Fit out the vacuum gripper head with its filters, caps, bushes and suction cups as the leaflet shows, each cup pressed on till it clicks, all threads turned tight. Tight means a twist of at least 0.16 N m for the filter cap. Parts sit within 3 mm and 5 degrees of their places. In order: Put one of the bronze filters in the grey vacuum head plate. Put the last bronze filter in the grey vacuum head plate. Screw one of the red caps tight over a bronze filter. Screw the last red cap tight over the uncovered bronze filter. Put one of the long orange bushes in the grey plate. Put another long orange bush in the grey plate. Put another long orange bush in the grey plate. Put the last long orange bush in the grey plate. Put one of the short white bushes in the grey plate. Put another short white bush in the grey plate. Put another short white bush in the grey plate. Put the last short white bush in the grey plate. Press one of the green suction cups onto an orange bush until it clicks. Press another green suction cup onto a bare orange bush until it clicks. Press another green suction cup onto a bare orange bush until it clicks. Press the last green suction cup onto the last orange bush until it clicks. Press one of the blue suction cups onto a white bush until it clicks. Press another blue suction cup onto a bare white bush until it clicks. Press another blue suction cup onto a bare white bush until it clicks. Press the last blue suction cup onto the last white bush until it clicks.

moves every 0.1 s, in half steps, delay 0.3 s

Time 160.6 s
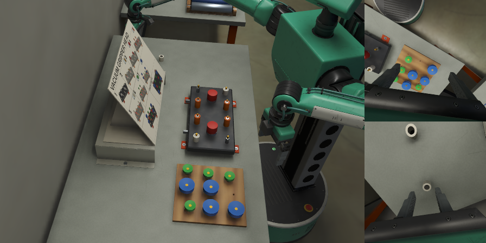C546 R457776638501600499465500406044e543708674 L581727436500600500528500404110e670668407

hold
hold
R501498498
R503498495
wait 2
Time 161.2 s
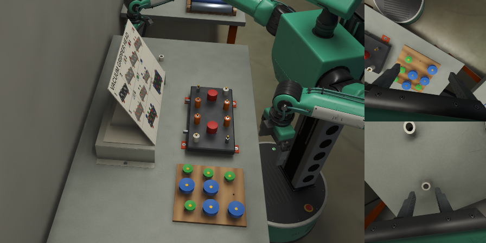C546 R457776637500600499465499406044e543708674 L581727436500600500528500404110e670669407

hold
R502510500
R500524502
R500542502
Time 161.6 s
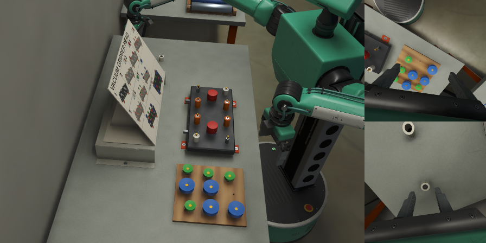C546 R457776637500600499465499406044e542708673 L581727436500600500528500404110e670669407

R500552500
R502550500
R502534500
R504516499
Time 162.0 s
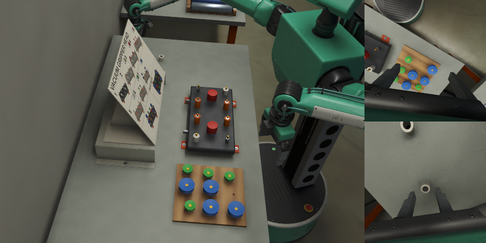C546 R456783637500600499465500406044e541711673 L581727436500600500528500404110e670669407

R504504499
hold
R502498501500500500470
hold
